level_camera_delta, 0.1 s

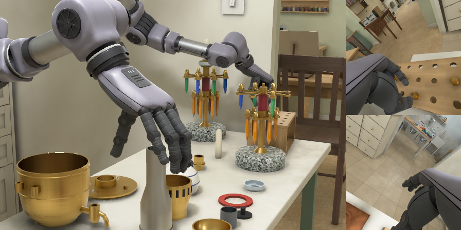R -33 235 772, 0 100 0, 88 0 -47, 96, tips 15 -12 123, 26 105 124, 5 106 125, -16 106 122, -40 102 103. L 303 356 1792, 0 100 0, -95 0 -32, 12, tips 15 -27 124, 22 -65 125, 5 -43 74, -11 -40 66, -27 -38 59. Base. Camera 506, 0 22 98, 100 -1 0

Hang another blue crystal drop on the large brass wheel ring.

R500500500 L500503500500500500501t500500500i501500500m500500500r500500500l500500499
